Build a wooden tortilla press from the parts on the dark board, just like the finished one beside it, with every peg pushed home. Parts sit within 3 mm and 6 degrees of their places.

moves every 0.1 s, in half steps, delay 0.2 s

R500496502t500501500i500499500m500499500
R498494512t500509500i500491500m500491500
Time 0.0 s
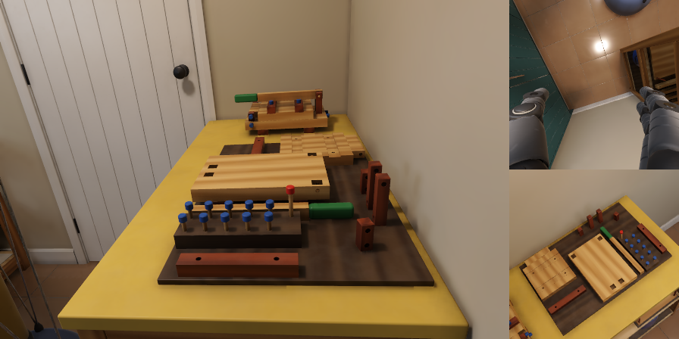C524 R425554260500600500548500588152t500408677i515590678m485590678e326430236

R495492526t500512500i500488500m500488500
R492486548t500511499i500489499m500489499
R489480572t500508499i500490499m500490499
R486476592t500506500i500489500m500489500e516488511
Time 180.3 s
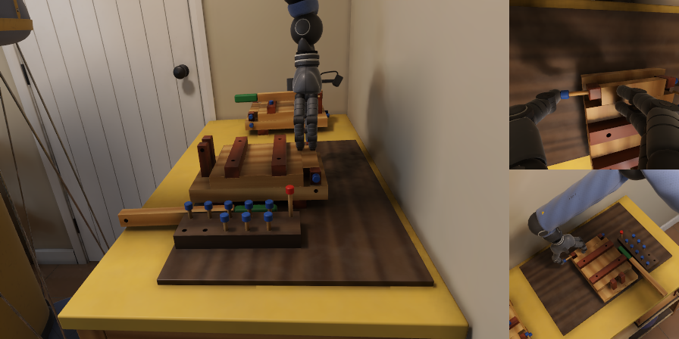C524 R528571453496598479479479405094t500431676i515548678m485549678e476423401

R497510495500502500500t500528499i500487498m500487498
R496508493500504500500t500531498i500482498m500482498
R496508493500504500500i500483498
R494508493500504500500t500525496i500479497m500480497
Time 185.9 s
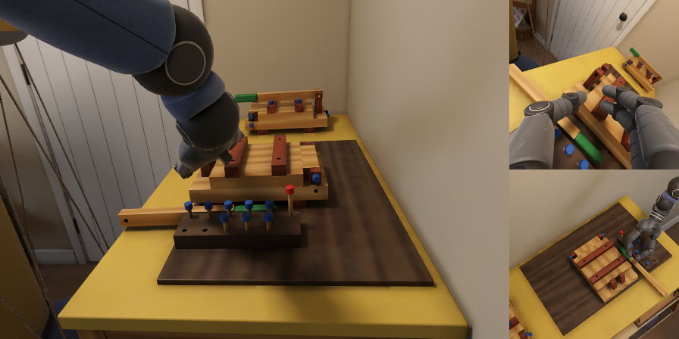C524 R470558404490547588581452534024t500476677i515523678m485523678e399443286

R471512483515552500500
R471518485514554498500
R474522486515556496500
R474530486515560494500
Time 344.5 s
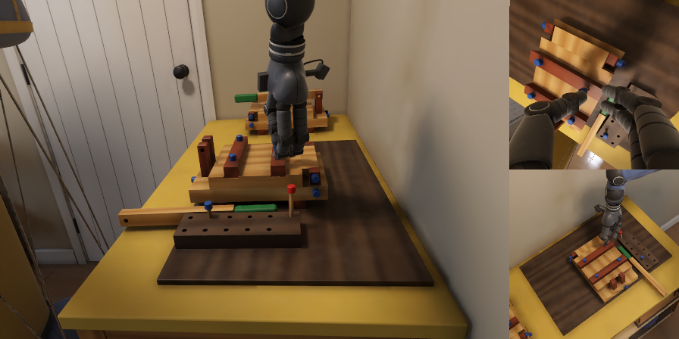C524 R508558410492596526528527408024t500476676i515522678m485522678e445423321

R499518502
R499518502
R497518503
R496516501500500500500
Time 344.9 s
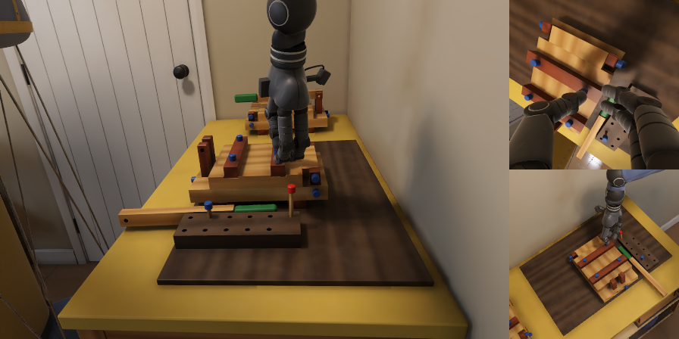C524 R508561410492596527528528408024t500476677i515522678m485522678e446424322

R496516501
R496516499
Rt500501500
R496514501
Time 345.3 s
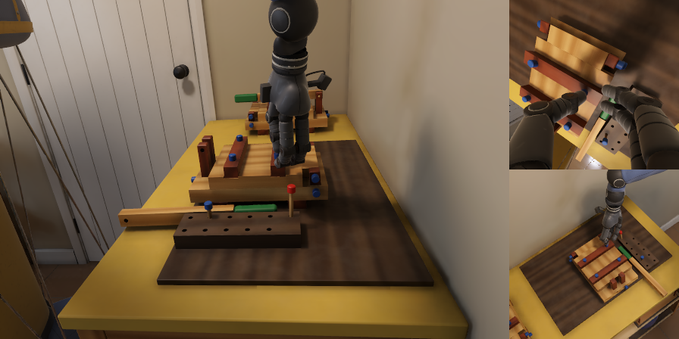C524 R508562410492596528528529409024t500475676i515522678m485522678e446425322

Rt500502500
hold
R496512501
R494504500t500502501
R494494500t500503501
R489480497492508502500
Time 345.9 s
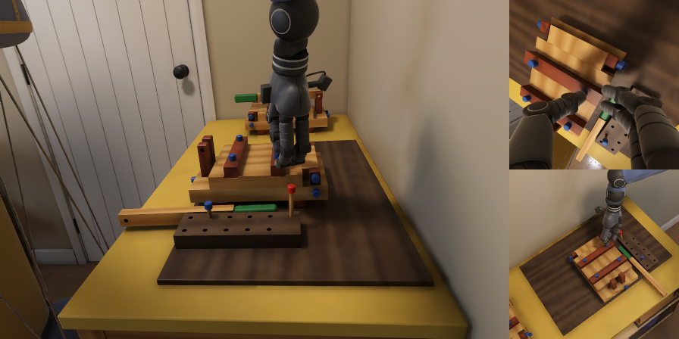C524 R508562410492595529528530409025t500475677i515522678m485522678e446426321

R480468493487518507500
R468468490481534515500t500500499
R457480484477548522500t500499499
R452490481475556531500
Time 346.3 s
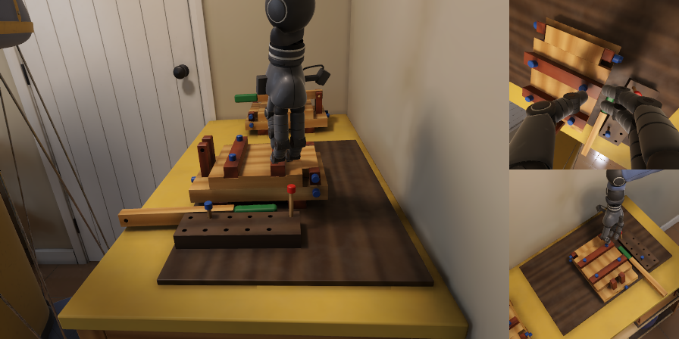C524 R505558408489597522513524404022t500478677i515522678m485522678e445423321

R451496478476560535500t500499500e524508527
R451500478479562540500e516514523
R450500476484562541500e509524512
R448500474489562544500e498532501
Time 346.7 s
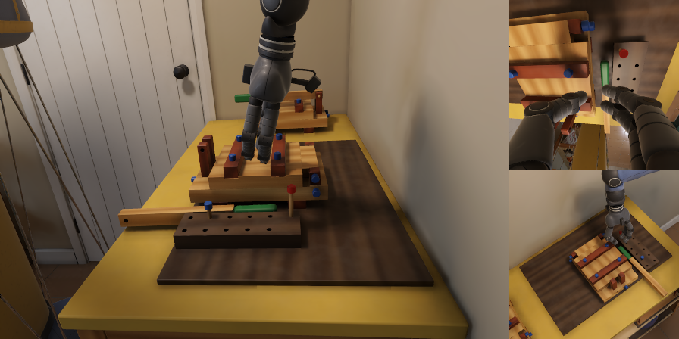C524 R495557403473595514467505406023t500477676i515522678m485522678e448424324

R447500470495562545500e488536487
R447500470501562545500e475534474
R447504470505562544500e466536463
R454514475511562543500e452542457
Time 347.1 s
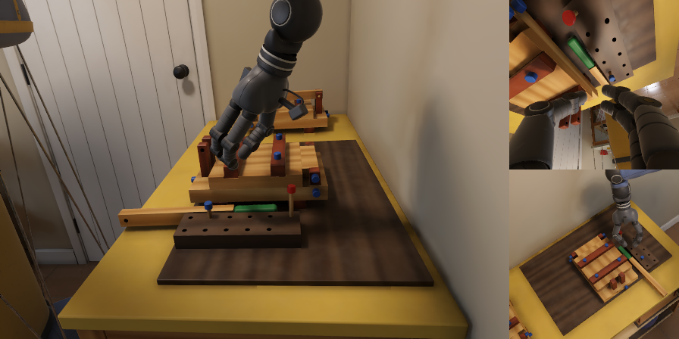C524 R483557397453584528430484430023t500477676i515522678m485522678e444430319

R462524479518562539500
R469536483522560536500
R476546486525558533500e435562455
R481548489527556526500e434548453
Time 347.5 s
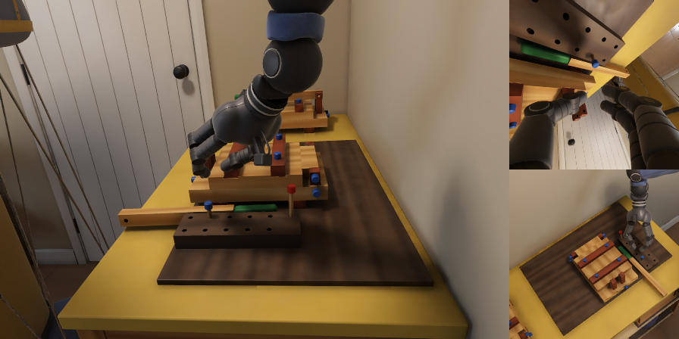C524 R475562393450565558413466464023t500477676i515522678m485522678e432441308

R481546490528554522500e429544450
R483536492523544517500e434544459
R486526493517532510500e447542470
R493512498511518503500e465530484
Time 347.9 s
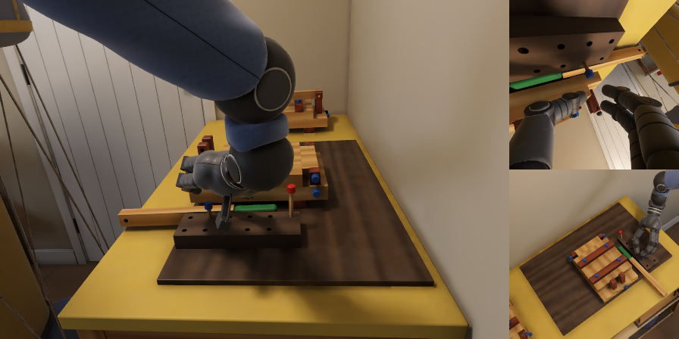C524 R472571391466544583412453489023t500476676i515522678m485522678e418449299

hold
hold
R499498502499502498500
hold
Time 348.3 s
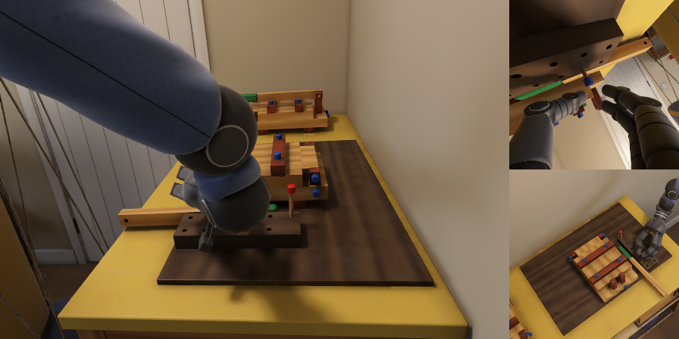C524 R472573391472539587412452493023t500476676i515522678m485522678e413453297

hold
hold
R499498502
hold
hold
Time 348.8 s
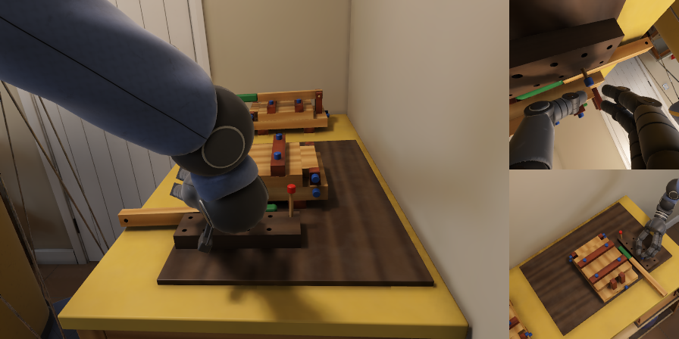C524 R472573391473540588412453494023t500476676i515522678m485522678e412453296

hold
R499502502500502500500
R499508504
R497516505498504501500
R500520506
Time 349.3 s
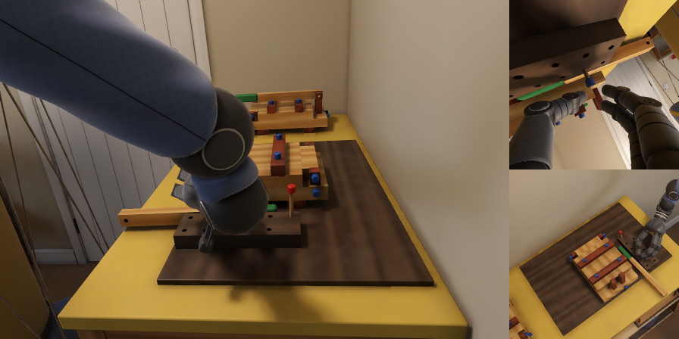C524 R472574391473540588412452495023t500476676i515522678m485522678e412454296

R497516505
R497510503
hold
hold
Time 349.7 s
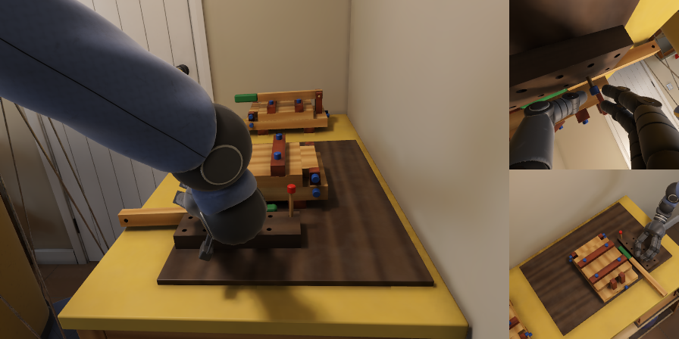C524 R472578392474540588412452496023t500476676i515522678m485522678e412456297

hold
R499498502
hold
hold
hold
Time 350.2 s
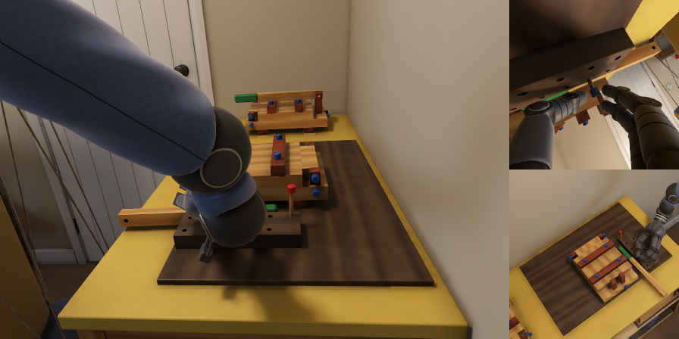C524 R472578392474540588412452496023t500476676i515522678m485522678e413456297

Rt500504500i500495500m500495500
hold
R498498501t500505500i500495500m500495500
Rt500504500i500495500m500495500
Rt500504500i500495500m500495500
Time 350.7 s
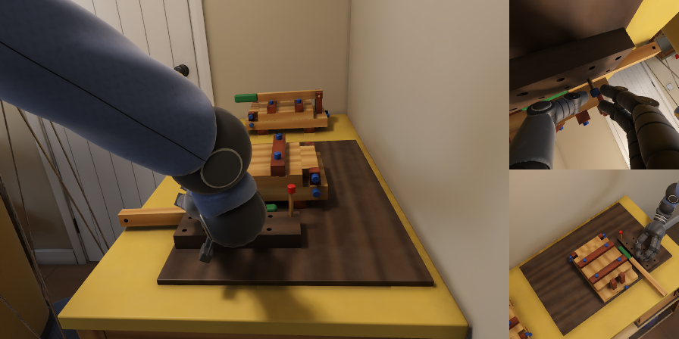C524 R472578392474540588412452496015t500481676i515518678m485518678e413456297

Rt500504500i500495500m500495500
Rt500499500i500500499m500495500
Rt500499500i500500499m500495500
Rm500495500
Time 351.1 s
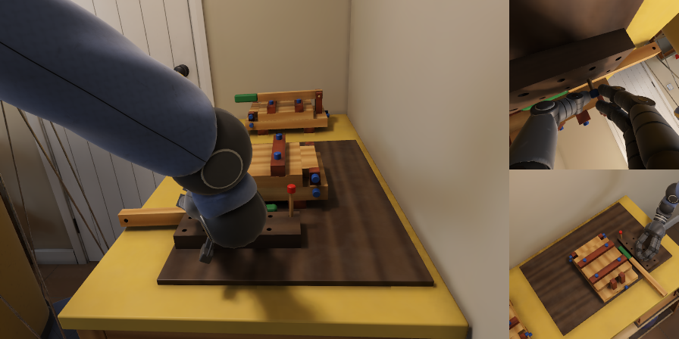C524 R472578392474540588412452496008t500483677i515515679m485512678e413456298

R497496503t500506498i500495499m500497499
R497488503t500514494i500489496m500492495
R497478503t500522490i500483493m500487493
R497460503497498497500t500521490i500481492m500488494
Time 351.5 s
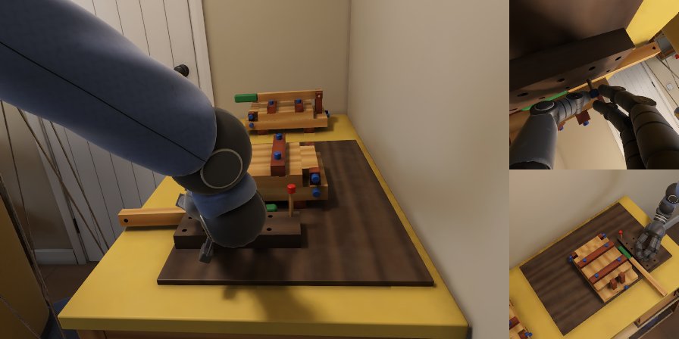C524 R472578392474540588412452496003t500485676i515515678m485506677e412456297

R496442507493496496500t500518491i500479491
R492420517483488492500t500517492i500477491e496454485
R485406531474480486500e503444487
R475404546463472478500
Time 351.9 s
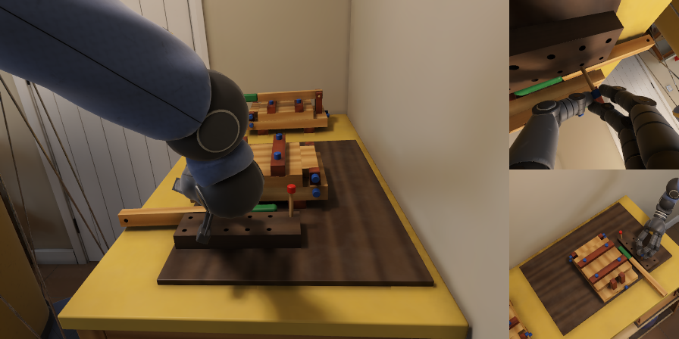C524 R471567393473546584411455496000t500488675i515516678m485499673e410448293

R464418561459466476500
R453442580457464470500
R442468596457464468500
R434482606460464465500
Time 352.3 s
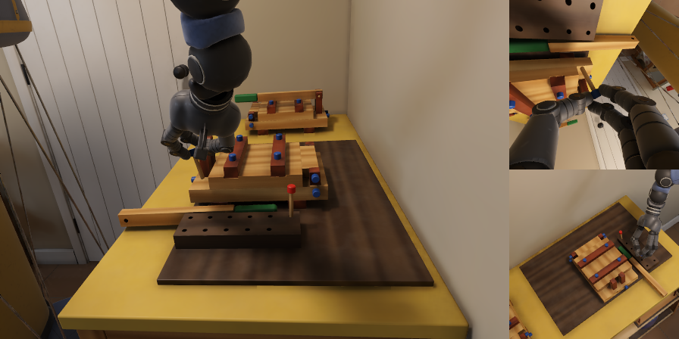C524 R464551405468573561406470487000t500488675i515516679m485499673e413437293

R433490610463464462500e585496567
R432496611464464458500e598500584
R431500607468464457500e602516600
R437522593474466455500i500477489m500494497e591540605
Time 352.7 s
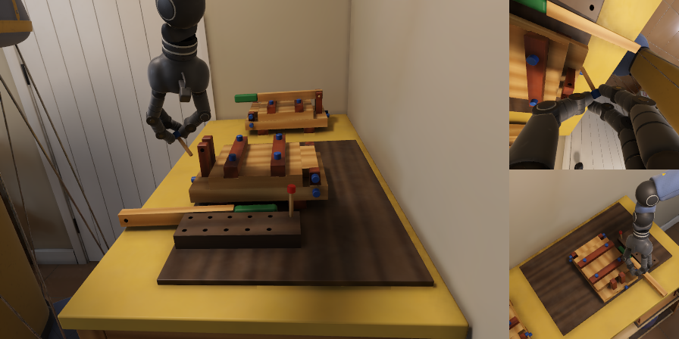C524 R449550429483595527407494465000t500488675i515516679m485499673e431435306

R449544573478468454500
R460574554481468451500
R470598537483466449500
R478606526485468450500
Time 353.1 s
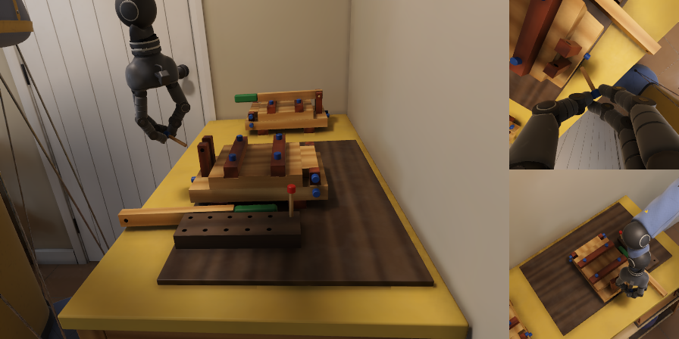C524 R441559442509599512418514445000t500488675i515516678m485499673e448446330

R485600521488472455500e497596550
R495574512491480467500e477580514
R503548503494488479500e468558488
R510524499497494488500
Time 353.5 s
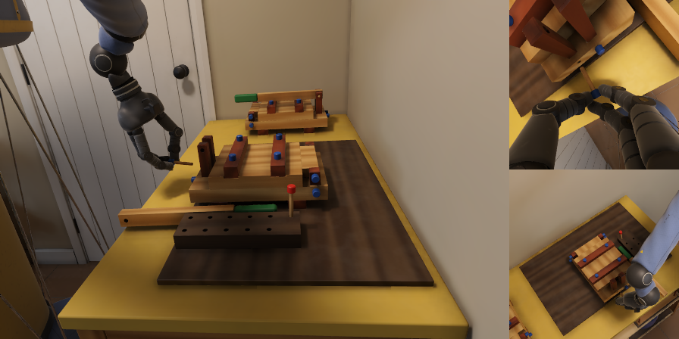C524 R439579447536593508438531428000t500488675i515516678m485499673e450466343

R510506499
R506498500
hold
hold
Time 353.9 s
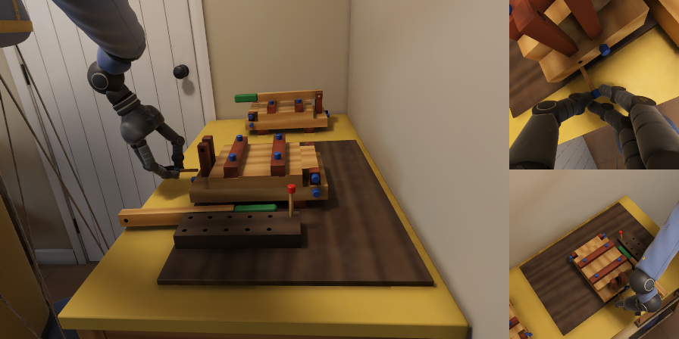C524 R442582447541591508442533426000t500488675i515516678m485499673e448469342

hold
Rt500517493i500476489
hold
hold
hold
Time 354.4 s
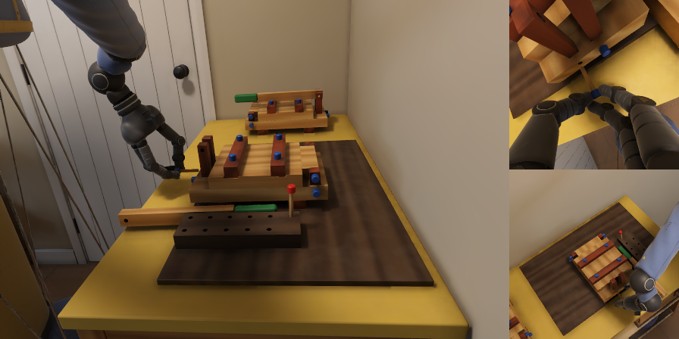C524 R442583447541591508442533426000t500487676i515516678m485499673e448469341

hold
R502494499
R504492499500502500500
R504494499
R504498501
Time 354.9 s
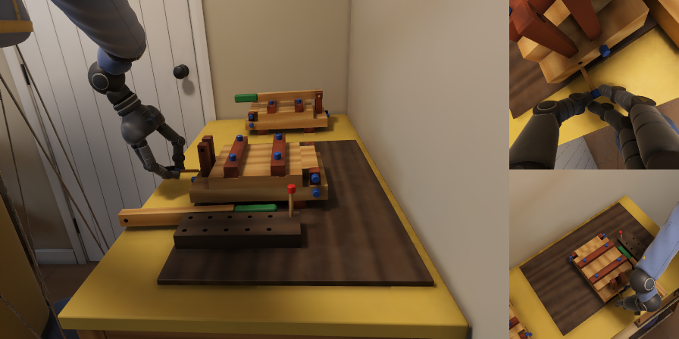C524 R442582446541591508441533426000t500487676i515516678m485499673e448469341

R505500503
R503502503
R501502504
R503502503
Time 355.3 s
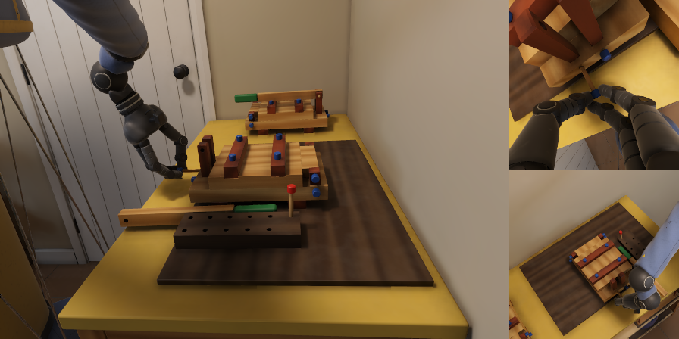C524 R444582446541591508441533426000t500487676i515516678m485499673e447468340

Ri500475488
R506496500
hold
R506496500
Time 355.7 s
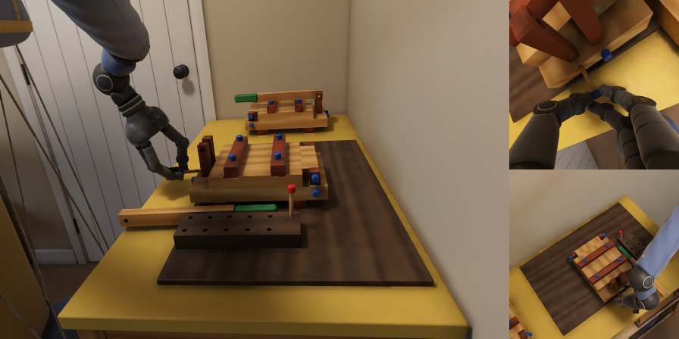C524 R444583446540591508441533426000t500488676i515516678m485499673e447468340

R502496501
R501496502
hold
hold
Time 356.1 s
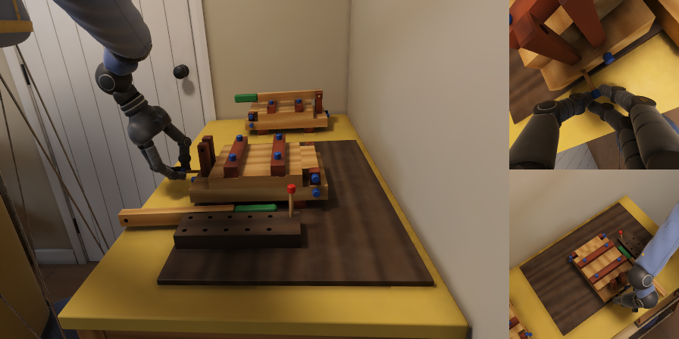C524 R446583446541591508441533426000t500488676i515516678m485499673e447468339

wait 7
R500496500
R502496501
R504498501
R506498500t500516493i500474487
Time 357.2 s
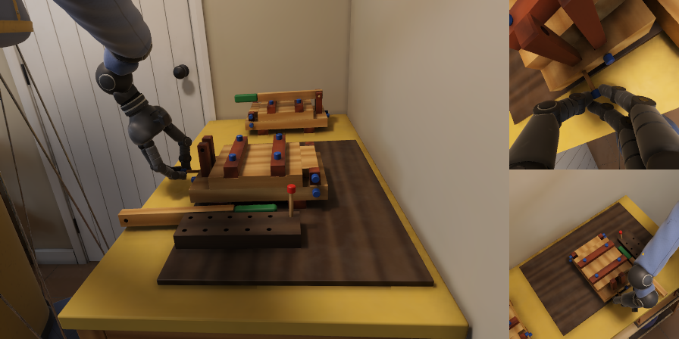C524 R446583446541591508441533426000t500488676i515516678m485499673e447468339

R508498500
R510498499
R510498499
R510496499
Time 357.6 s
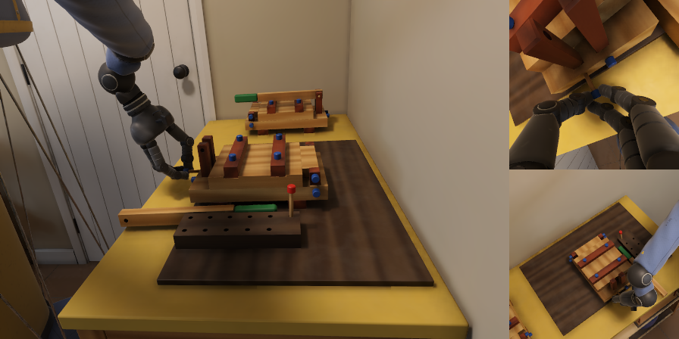C524 R448583446540591508441533426000t500488676i515515678m485499673e447467338

R508496500
R509498502
R509498502
R510498499
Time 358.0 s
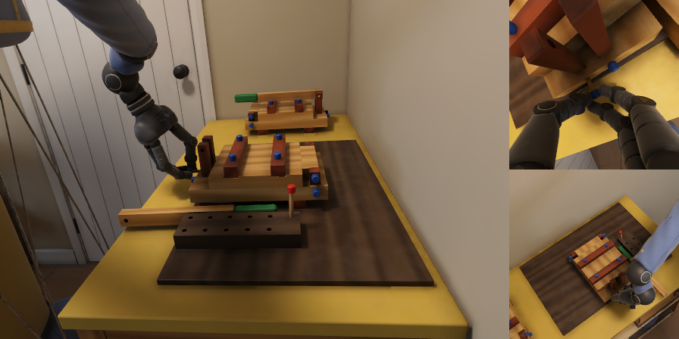C524 R450583446541591508441533426000t500488676i515515678m485498673e447466338

R508496500
R508496500
hold
R502498501
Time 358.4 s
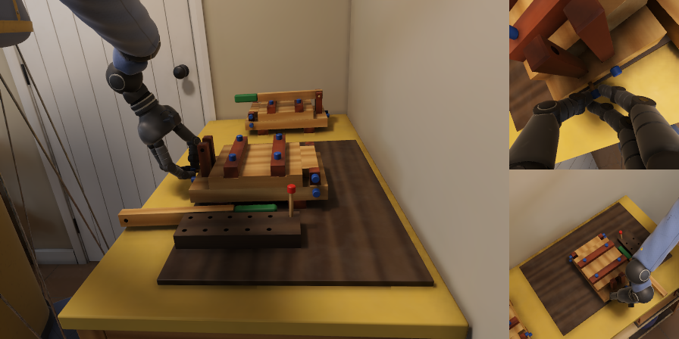C524 R452583445540591508441533426000t500487676i515515678m485498673e447466337

hold
hold
hold
hold
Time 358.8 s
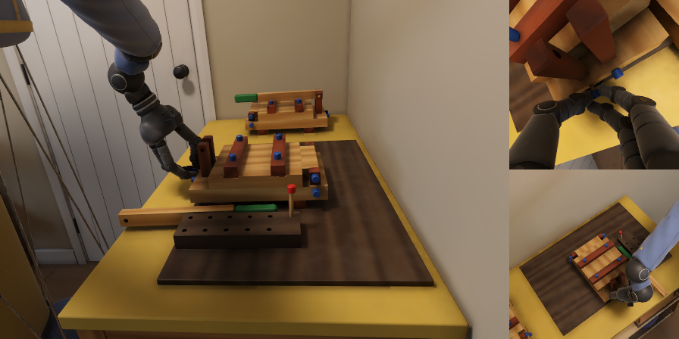C524 R453583445541591508441533426000t500487676i515515678m485498673e447466337

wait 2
Rt500508497i500486495m500498499
R494498502t500501500i500499500m500500501
Rt500499500i500501500m500502500
Rt500498500i500502500m500503500
R492496502t500497499i500503499m500504500
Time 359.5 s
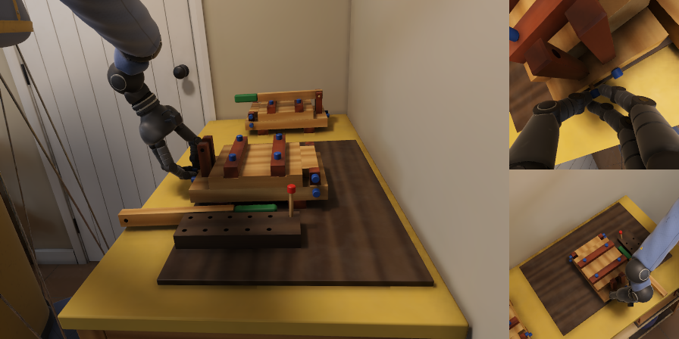C524 R453583445541591508441533426001t500485677i515517679m485499673e446466337

R484496502t500492499i500507499m500514502
R471498501498500501500t500491499i500508499m500517503
R464498497t500494500i500504500m500516503
R468500488t500498501i500500501m500510503
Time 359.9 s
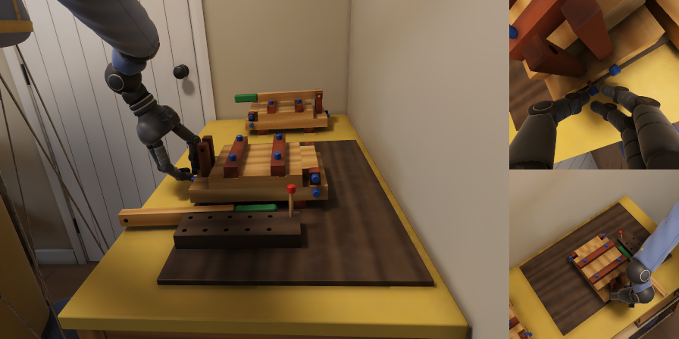C524 R450583445540591508441532426016t500478676i515523678m485511675e446467337

R477504475i500498500m500506502e481492466
R487504474i500498500
R497502480502500499500
R504500491m500501500
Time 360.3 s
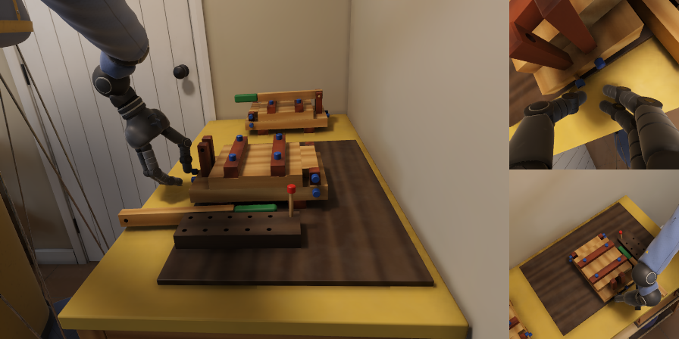C524 R445584441540591507441532426023t500476677i515523678m485521678e444467334

R508498498
R511496501
R515496500
R516498500
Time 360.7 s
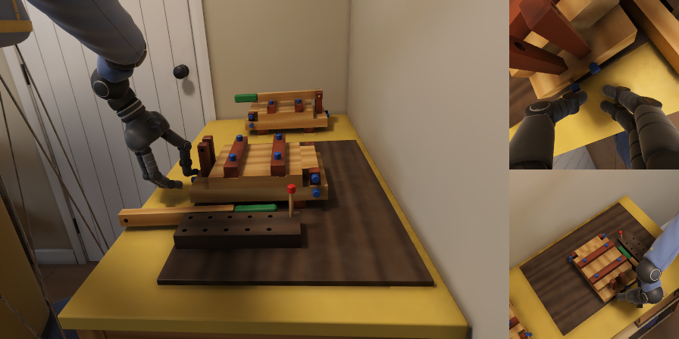C524 R446585439540591508441533426021t500478676i515522678m485522678e442466330

R516498500t500497501
R515498500t500496501
R512496499
R502496499t500495501
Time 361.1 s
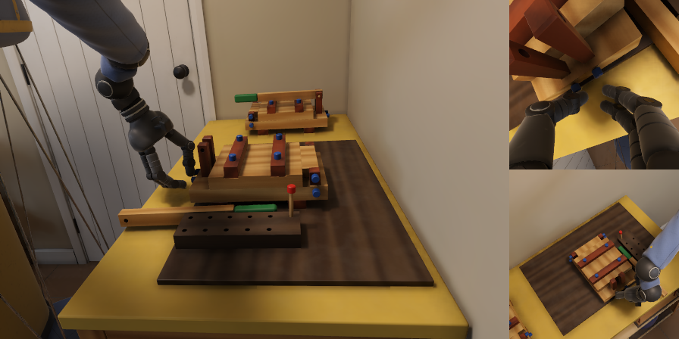C524 R449585439540591508441533426021t500478676i515522678m485522678e442465329

R494496502499502498500
R486498504
R481498505t500496501
R485496504t500501500
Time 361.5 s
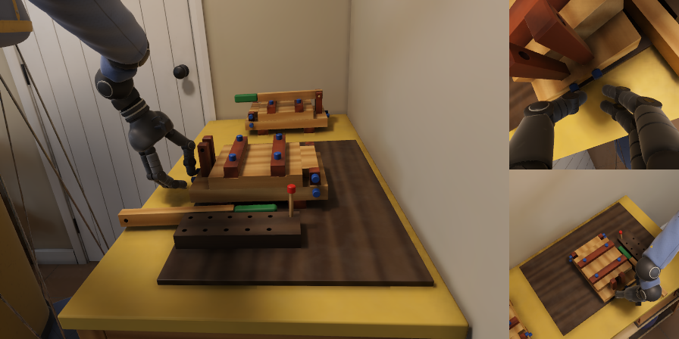C524 R447585439541591508441533426025t500474677i515522678m485522678e442465329

hold
hold
hold
Rt500501500
hold
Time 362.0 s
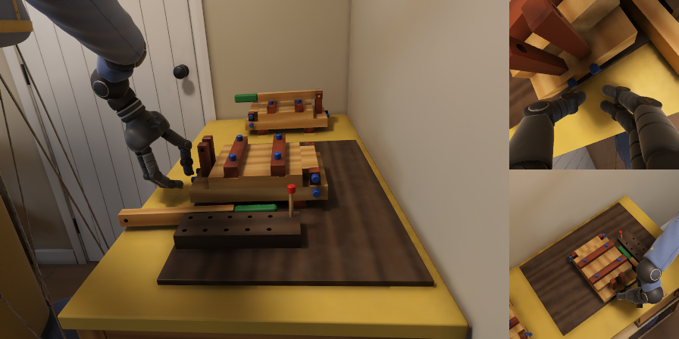C524 R446584439541591508441533426024t500476677i515522678m485522678e442466330

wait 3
R494490502t500492500i500508500m500509500
R492478500498500501500t500483500i500517500m500517500
R490462501499498502500t500477500i500524500m500524500
R490450501497496505500t500475500i500526500m500526500
R494442500495494505500e526456512
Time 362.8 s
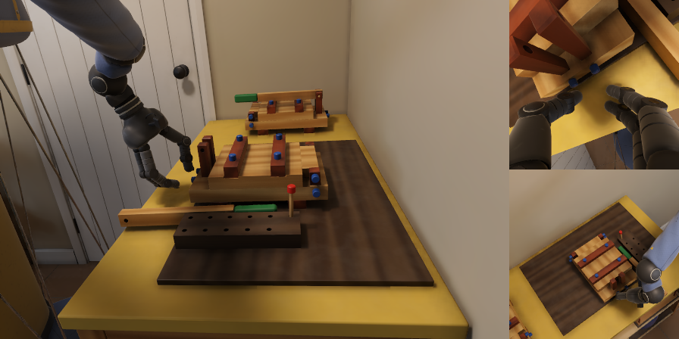C524 R445581439540591508441532426055t500460677i515538678m485537678e443464330

R496440501494490508500e526450514
R501438502492486508500
R502438501492486508500
R504436501492484510500
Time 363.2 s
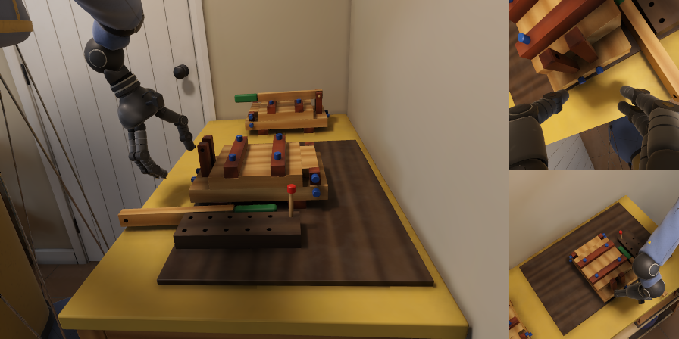C524 R444568439535593508446527421089t500444677i515555678m485555678e448455333

R506438500490484511500
R509442502492484510500e518430506
R513450501492486508500e522420507
R527460499492484508500e510434499
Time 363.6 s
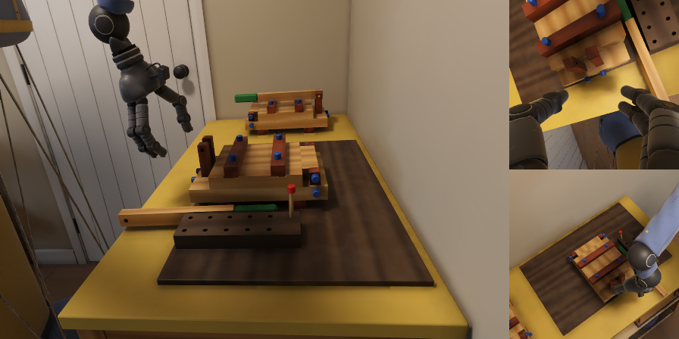C524 R446556438528596507454520414089t500443677i515555678m485555678e452443334

R539476498490484509500e501462489
R548490496492484508500e495476487
R548502496492484508500e498484492
R540518496492484508500e499502502
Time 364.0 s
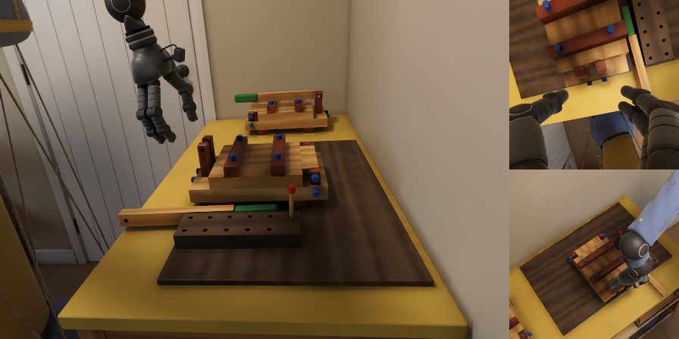C524 R455551437521598503465511407089t500443677i515555678m485555678e454433335

R531528500491484506500
R519542501491486506500
R511550501491488504500
R506550500495490503500
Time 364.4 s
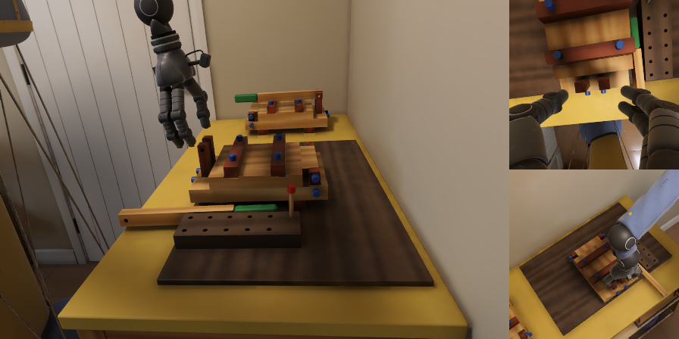C524 R461559437515599499475503403089t500443677i515555678m485555678e456434338

R504542501496492501500
R502538499
R501530502
R501522502
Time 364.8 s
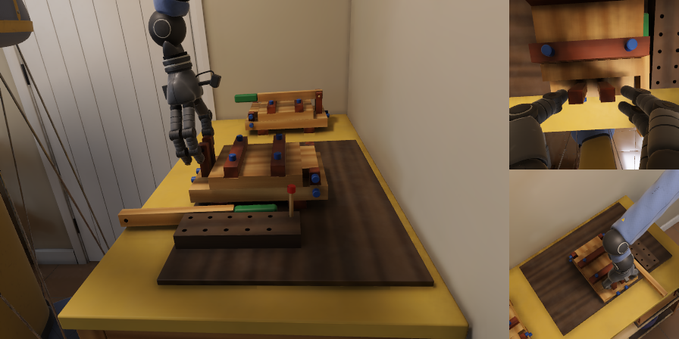C524 R463567436513599497479500402089t500443677i515555678m485555678e457440341

R498512501
R496504501
hold
hold
